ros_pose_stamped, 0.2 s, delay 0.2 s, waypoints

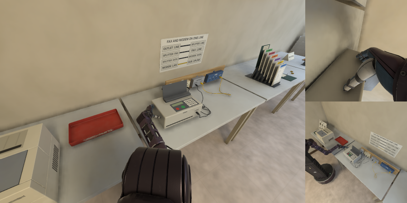R 158 -697 80, -63 -56 -54, 66 -75 0, 81, tips 12 -9 104, 18 88 105, 4 90 105, -8 88 102, -24 88 86. Base. Head -80 39. Camera 73 -81 678, 13 -77 -62, -98 -17 1
pose: {position: {x: 0.1576, y: -0.6973, z: 0.0803}, orientation: {x: 0.821, y: 0.309, z: -0.449, w: 0.171}}
gripper: {position: 0.0806}
thumb: {thumb_x: 0.0119, thumb_y: -0.0095, thumb_z: 0.1035}
index: {index_x: 0.0178, index_y: 0.0877, index_z: 0.1047}
middle: {middle_x: 0.0036, middle_y: 0.0896, middle_z: 0.1050}
ring: {ring_x: -0.0079, ring_y: 0.0884, ring_z: 0.1019}
little: {little_x: -0.0240, little_y: 0.0878, little_z: 0.0858}
base: {forward: 0.0000, left: 0.0000, turn_left: 0.000}
head: {pan: -1.396, tilt: 0.674}

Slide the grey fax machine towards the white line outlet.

pose: {position: {x: 0.1127, y: -0.7260, z: 0.0771}, orientation: {x: 0.820, y: 0.311, z: -0.448, w: 0.171}}
gripper: {position: 0.0699}
thumb: {thumb_x: 0.0017, thumb_y: -0.0012, thumb_z: 0.1041}
index: {index_x: 0.0173, index_y: 0.0894, index_z: 0.1037}
middle: {middle_x: 0.0030, middle_y: 0.0894, middle_z: 0.1050}
ring: {ring_x: -0.0159, ring_y: 0.0754, ring_z: 0.1049}
little: {little_x: -0.0234, little_y: 0.0874, little_z: 0.0865}
base: {forward: 0.0001, left: -0.0001, turn_left: -0.001}
head: {pan: -1.385, tilt: 0.678}
